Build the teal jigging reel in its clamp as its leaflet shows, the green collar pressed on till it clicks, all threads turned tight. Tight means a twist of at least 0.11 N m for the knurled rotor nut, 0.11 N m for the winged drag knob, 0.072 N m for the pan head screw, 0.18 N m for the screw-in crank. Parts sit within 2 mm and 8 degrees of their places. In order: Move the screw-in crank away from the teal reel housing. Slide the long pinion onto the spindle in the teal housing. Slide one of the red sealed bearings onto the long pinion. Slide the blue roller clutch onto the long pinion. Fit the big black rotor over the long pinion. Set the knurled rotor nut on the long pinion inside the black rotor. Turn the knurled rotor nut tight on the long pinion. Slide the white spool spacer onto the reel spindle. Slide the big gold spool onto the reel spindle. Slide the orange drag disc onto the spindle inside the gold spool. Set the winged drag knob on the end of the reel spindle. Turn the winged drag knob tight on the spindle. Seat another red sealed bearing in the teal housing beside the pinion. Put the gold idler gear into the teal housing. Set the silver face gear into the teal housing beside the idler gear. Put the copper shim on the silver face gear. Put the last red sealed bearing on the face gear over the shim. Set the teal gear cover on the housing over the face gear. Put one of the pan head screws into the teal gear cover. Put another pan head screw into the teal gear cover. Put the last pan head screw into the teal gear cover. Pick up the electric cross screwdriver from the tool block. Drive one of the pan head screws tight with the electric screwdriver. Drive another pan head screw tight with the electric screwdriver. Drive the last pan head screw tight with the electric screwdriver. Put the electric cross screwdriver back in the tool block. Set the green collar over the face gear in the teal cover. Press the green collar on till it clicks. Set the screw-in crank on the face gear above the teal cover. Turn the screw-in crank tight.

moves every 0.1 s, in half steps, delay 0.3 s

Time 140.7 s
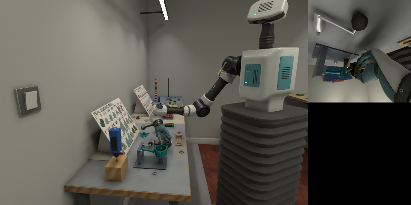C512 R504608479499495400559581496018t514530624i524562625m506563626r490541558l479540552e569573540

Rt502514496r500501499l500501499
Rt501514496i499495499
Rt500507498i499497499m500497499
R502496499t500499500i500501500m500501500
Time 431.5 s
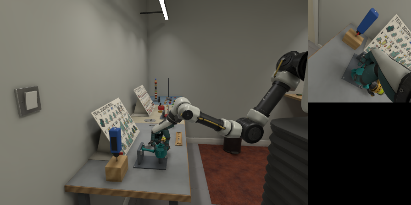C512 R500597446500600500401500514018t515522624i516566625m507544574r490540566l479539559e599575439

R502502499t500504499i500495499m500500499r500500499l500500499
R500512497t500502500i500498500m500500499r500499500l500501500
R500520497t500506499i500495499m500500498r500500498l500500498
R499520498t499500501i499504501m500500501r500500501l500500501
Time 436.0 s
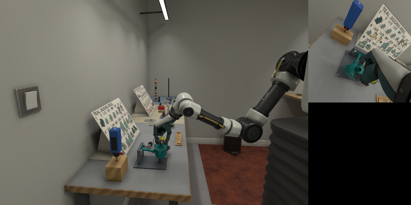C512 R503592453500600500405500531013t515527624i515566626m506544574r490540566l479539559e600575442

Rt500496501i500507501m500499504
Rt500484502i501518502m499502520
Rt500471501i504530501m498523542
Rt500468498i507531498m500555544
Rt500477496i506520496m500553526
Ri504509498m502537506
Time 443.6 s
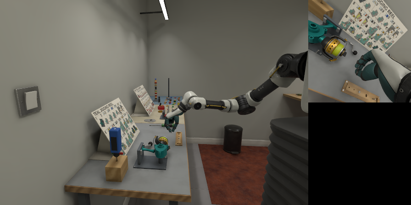C512 R517596503496600499400496507002t515538624i524555625m507556625r490541562l479540556e621563499

R452480428498460501500
R458490426498460501500r500500501l500500501
R460500422498458501500t500501500
R465510421498458501500
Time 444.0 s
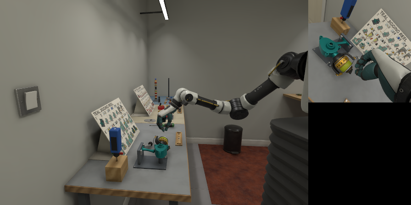C512 R506591489496600496402495479002t515538624i523555625m507556625r490540563l479539557e607564488

R470516422498460501500r500500501
R480516435500466500500i501500500
R487512450500474500500l500500501
R494504472500486500500
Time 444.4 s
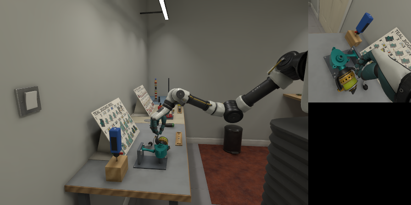C512 R498592474497600494412494452003t515538625i523555625m507556625r490541564l479539557e595564476

Ri499499500
hold
hold
Rt500501499
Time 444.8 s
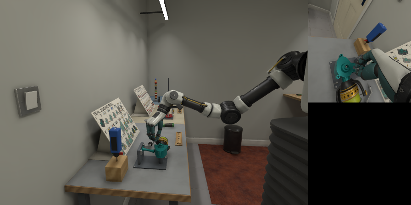C512 R495595465498600493421494439002t515538625i524555625m507556625r490540564l478539558e591563471

hold
hold
R504496499
hold
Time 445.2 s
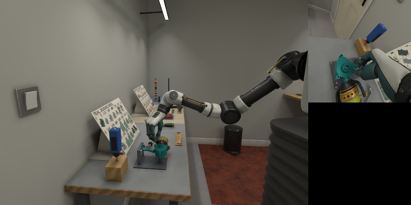C512 R495594466498600493421494439002t515538624i524555626m507556625r490540564l478539558e591563471

hold
R502496499
hold
R504498499
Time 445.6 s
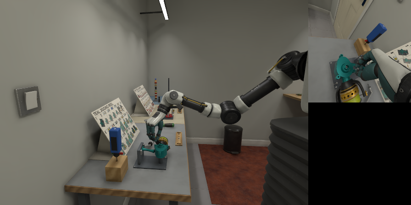C512 R496595466498600493421494440003t515538624i524555626m507556625r490540564l478539558e591563471

R510504500
R510508500
R504506499
R502504499
hold
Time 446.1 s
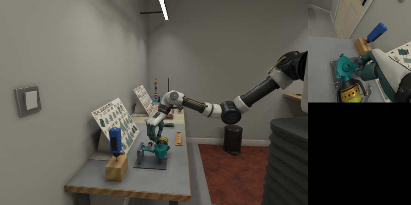C512 R496596466498600493421494440003t515538624i524555626m507556625r490540564l478539558e592564472

R502498499
hold
hold
R500496497
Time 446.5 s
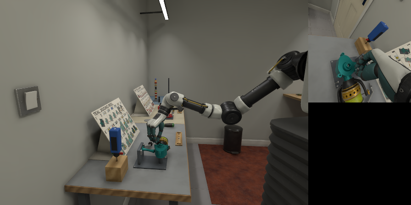C512 R496597466498600493421494440003t515538624i524555626m507556625r490540564l478539558e592564472

R500498497
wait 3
R502498499
R500500497
R500502497
hold
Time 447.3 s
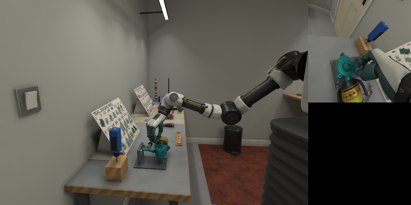C512 R496597466498600493421494440003t515538624i524555626m507556625r490540564l478539558e592563471

R502502499
R503502498
hold
hold
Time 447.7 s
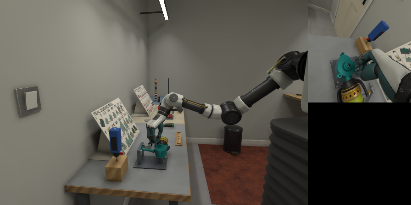C512 R496598466498600493421494440003t515538624i524555626m507556625r490540564l478539558e592563471

hold
Rt500501500
Rt500499500i500499500m500499500
Rt500498500i500502500m500502500
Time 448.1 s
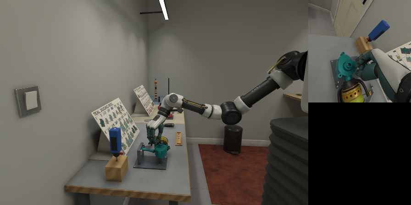C512 R496599466498600493421494440003t515538624i524555626m507556625r490540564l478539558e592564471

Rt500496500i500505500m500505500
Rt500496500i500506500m500506500
Ri500505500
Rr500500501l500500501
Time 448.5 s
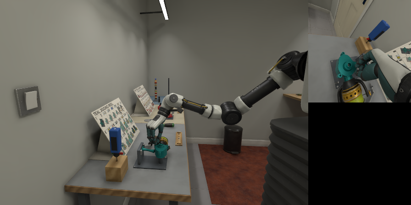C512 R496599466498600493421494440005t515536624i524556626m507556625r490540564l478539558e592564471

Ri500501500
Rr500500501
hold
Rl501500500
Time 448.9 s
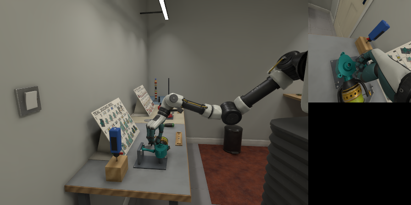C512 R496599466498600493421494440014t515533624i524562626m507562625r490540566l479539559e592564471

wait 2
R502486499
R502476499
R503458500
R505450504500504500500
R514450522498514501500
R526464543500526500500
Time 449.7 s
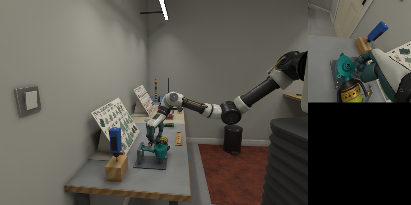C512 R496595466498600493421494440014t515533624i524562626m507562625r490540566l479539559e591563472

R534482560500534500500
R537496565502540499500
R540506565502540499500
R543512563502540499500
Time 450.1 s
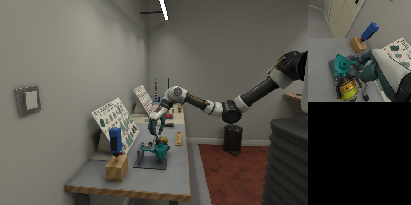C512 R499588473497600493412494452014t515533624i524562626m507562625r490540566l479539559e597564479

R543516563502540499500
R543518563502540499500
R545518561502540499500
R546522560502540499500
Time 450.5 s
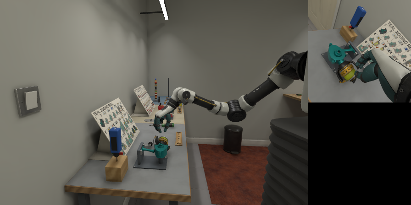C512 R507591487496600495403495478014t515533624i524562626m507562625r490540566l479539559e609565490

R546524560502540499500
R546524560502540499500
R548524559502540499500
R548526556502540499500
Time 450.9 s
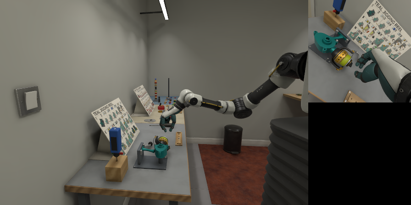C512 R516596499496600497400496506014t515533624i524562626m507562625r490540566l479539559e621563499

R550526558503542498500
R550526558503542498500
R552526558502542499500
R551526557502538499500
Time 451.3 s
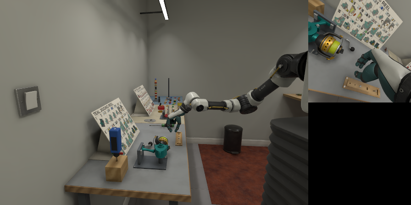C512 R525601511496600499406497533014t515533624i524562626m507562625r490540566l479539559e631559506

R544522547503532500500
R534516534503526500500
R519508518
R506500505500506500500
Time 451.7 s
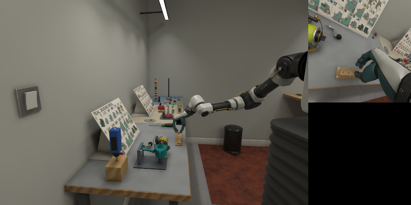C512 R535607523497600502417497556014t515533624i524562626m507562625r490540566l479539559e638554511

hold
hold
hold
hold
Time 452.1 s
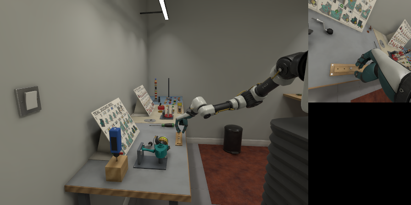C512 R538608525497600502421496561014t515533624i524562626m507562625r490540566l479539559e640553512

hold
R500498497
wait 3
R489516496
R481536492
R481544489
R490536493502500499500
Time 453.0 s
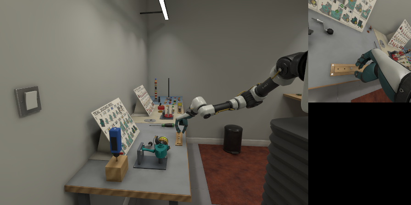C512 R537608525497600502421496561014t515533624i524562626m507562625r490540566l479539559e639555510

R496526495
R500520497
R500514497
R500510500
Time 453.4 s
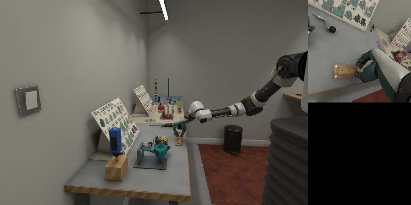C512 R534616524498600502421497561014t515533624i524562626m507562625r490540566l479539559e636564502

hold
R502500499
hold
hold
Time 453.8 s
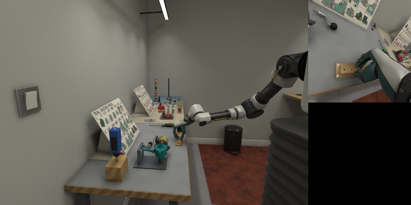C512 R534619524497600503421496561014t515533624i524562626m507561625r490540566l479539559e636566500

R502494499
R502490499
R500492497
R500496497
hold
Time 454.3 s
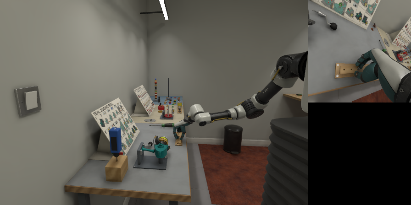C512 R534619524497600502421496561014t515533624i524562626m507561625r490540566l479539559e636566500

hold
Rt500505500i500494500m500495500
hold
Rt500501500i500498500m500499500
Rt501505499i500497499m500497499r500500499l500500499
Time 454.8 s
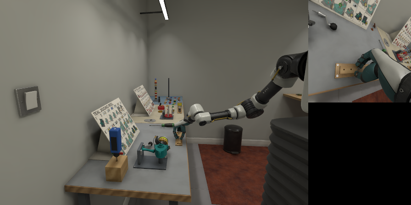C512 R534619524497600502421496561012t515534624i524560626m507560625r490540566l479539559e636566500

Rr500500497l500500497
Rt500505499i500497499
Rt500503499r500500497l500500498
Rl500501498
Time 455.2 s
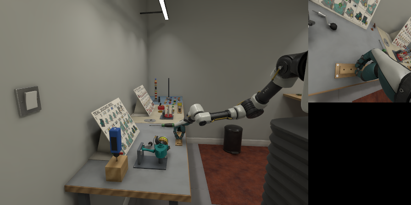C512 R534619524497600502421496561003t516538624i524555625m507557625r490540564l479539558e636566500

Rm499498499r499501498
hold
R500492497
R500484497
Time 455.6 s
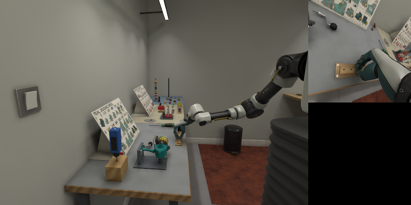C512 R534619524497600502421496561002t516539624i524555625m506557625r490541561l479540555e636566500

R500470497
R499452496500498500500
R490438480500490500500
R473434455500480500500
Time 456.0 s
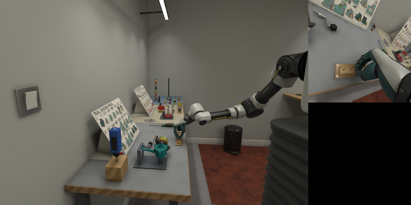C512 R534616524497600503421496561001t516539624i524555625m506556625r490541561l478540555e636564502

R460440432499470498500
R458448419497462500500
R460456415497458500500
R462462415498460501500
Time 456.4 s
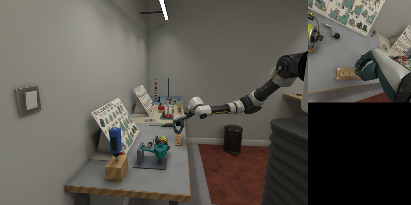C512 R530605517497600502414497552001t516539624i524555625m506556625r490541561l478540555e634561504

R464464414498460501500t499502500
R467468414498460501500
R470468415498460501500
R470470415497458502500
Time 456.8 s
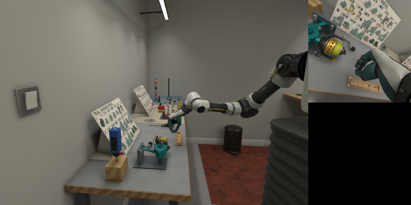C512 R522598500497600500403497526001t515539624i524555625m506556625r490541561l478540555e627566498

R470472415497458502500
R470476415498460501500
R471478414498460501500
R471482414498460501500t499501499
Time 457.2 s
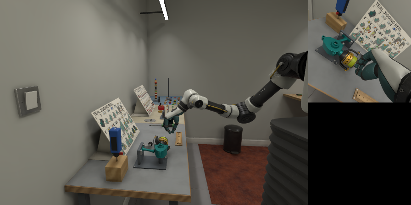C512 R516592484496600497400496498001t515539624i524554625m506556625r490541561l478540555e618570489

R470486415498460501500r500500501l501500501
R468494416498460501500
R465504418498460501500t500503499m500498499
R465518421498460501500i499499500
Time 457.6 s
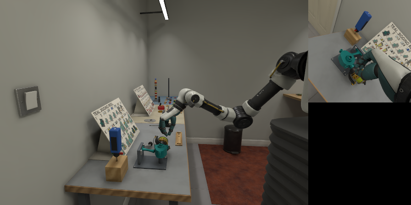C512 R510589467496600496404495471002t515539624i524554625m506556625r490541561l479540555e608573476

R468522429498464501500t500504499m500497499r500500499l500500499
R475522441498470501500
R483512462501480502500i500498499r500500498
R494504482r500501498l500500499
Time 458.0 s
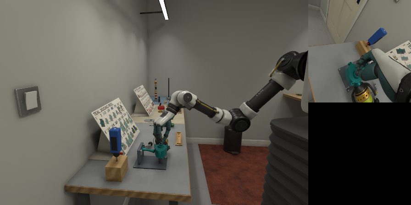C512 R503592451498600494415494447001t515539624i523554625m506556625r490541561l479540556e598571463

hold
hold
hold
hold
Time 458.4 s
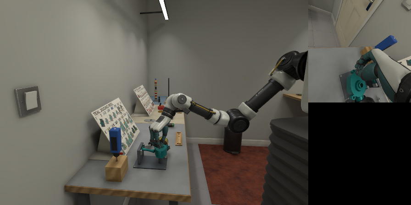C512 R500594447498600494421494439000t515539624i523553624m506556625r490542559l478540554e595570459

hold
R503496500
hold
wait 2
R509502498498500501500
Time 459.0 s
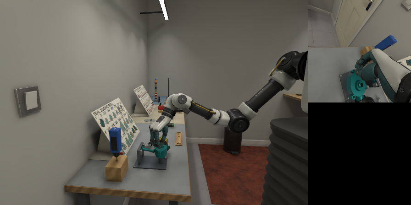C512 R500594447497600494420494440000t515539624i523553624m506556625r490542559l478540554e595570460

R514508499
R512510499
R503506498
R499502498
hold
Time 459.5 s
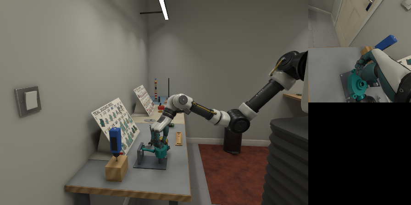C512 R502596447497600493420494440000t515539624i523553624m506556625r490542559l478540554e597572461

Rt500502499i500499500
Rr500500501
Rm500498500
R503498498
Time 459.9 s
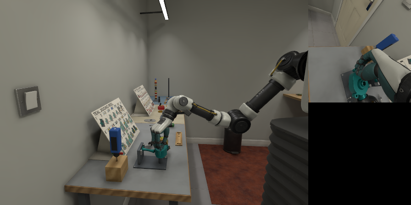C512 R502597447497600493420493440000t515539624i524553624m506556625r490542559l478540554e597571460

R500500497
R499502496
hold
hold
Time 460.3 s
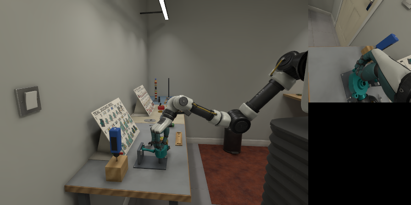C512 R502597447497600493420493440001t515539623i524553625m506556626r490542560l478540554e597572460

hold
R503494500
hold
hold
hold
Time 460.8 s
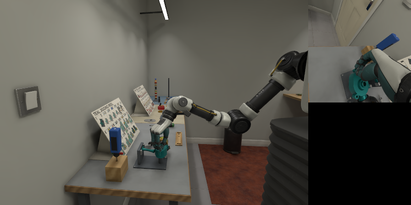C512 R501598447497600493420493440001t515539623i524553625m506556626r490542560l478540554e597571460

R500498497
R500500497
R500502497
R502502499
R502504499
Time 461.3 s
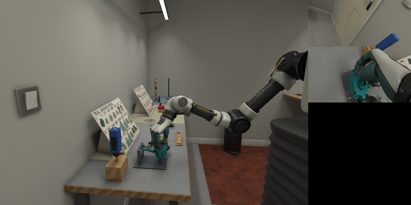C512 R501598447497600493420493440001t515539623i524553625m506556626r490542560l478540554e597571460

R503504498
hold
hold
R502498499
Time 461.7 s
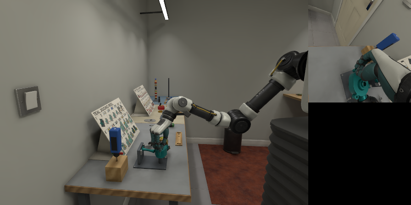C512 R501598447497600493421493440000t515539623i524554625m506556626r490542560l478540554e597571460

hold
hold
Rt500501500m500499499
Rt500499500i500499500m500501500
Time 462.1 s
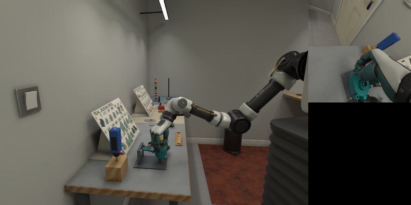C512 R501599447497600493420493440000t515539623i524554625m506555625r490542560l478540554e597572460

Rt500498500i500502500m500502500
Rm500502500
hold
Rt500501500
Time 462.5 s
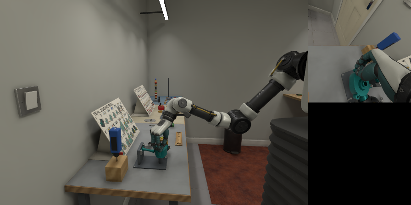C512 R501599447497600493420493440001t514538624i524554625m506556625r490542560l478540554e597572460

Rt500500501i500502500m500501500r500500502l500500502
Rt500499500i500503500r500498503
Rt500498500r500498503
Rr500499503l500500502
